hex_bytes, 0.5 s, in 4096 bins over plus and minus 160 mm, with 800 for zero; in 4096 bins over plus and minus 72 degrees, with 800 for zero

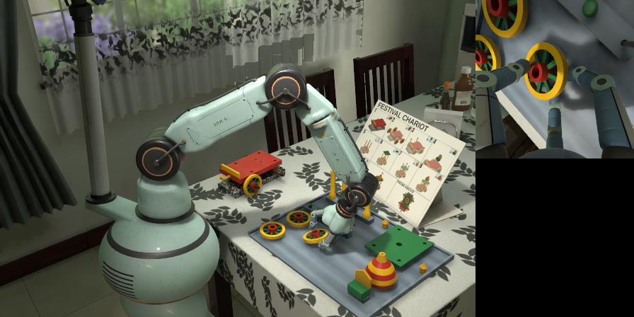R 200 930 1210, -34 88 34, 60 48 -63, 40, tips 0 -45 147, 17 10 147, -17 10 147. Base. Camera 961, -3 47 88, 100 6 0

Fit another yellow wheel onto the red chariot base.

7FA70B6DD84B7FF7FED1A8008EC802800800800800800800800800800
